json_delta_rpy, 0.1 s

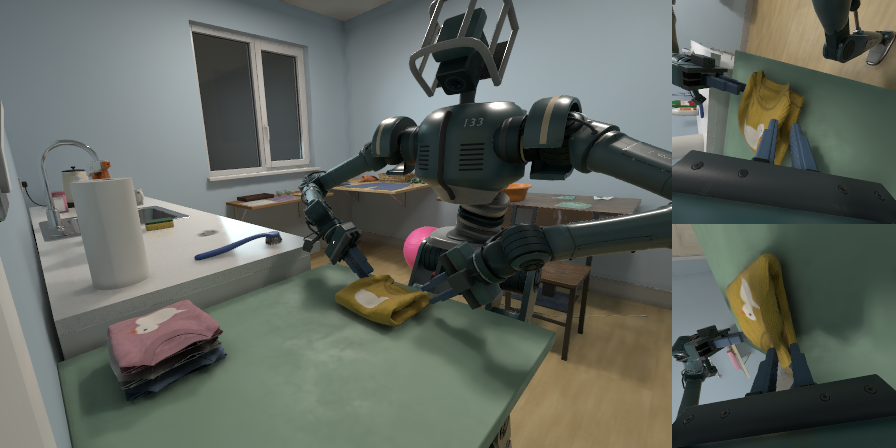R 357 -85 883, 0 78 -62, -4 -62 -78, 19. L 356 96 883, 1 -79 -62, -6 62 -79, 18. Base. Camera 918 419 1182, -66 -71 -23, -72 69 -5

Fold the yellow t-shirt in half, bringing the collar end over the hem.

{"right": {"position": {"x": 0.9, "y": -4.9, "z": 2.1}}, "left": {"position": {"x": 0.6, "y": 4.2, "z": 2.8}}}
